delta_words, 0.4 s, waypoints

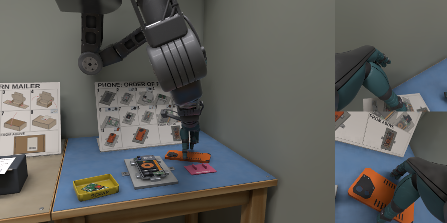R 77 341 943, -1 100 0, 24 0 97, 94, tips 15 -8 124, 23 100 126, 6 102 125, -10 40 67. L 99 39 1106, 0 100 0, -95 0 -30, 96, tips 15 12 123, 21 -106 124, 4 -106 125, -13 -107 122. Base. Camera 368, 0 20 98, 100 -1 0

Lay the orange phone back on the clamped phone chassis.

R left 1 down 4 near 3 open 1t500500500i500501499m500500500r500500500 L right 0
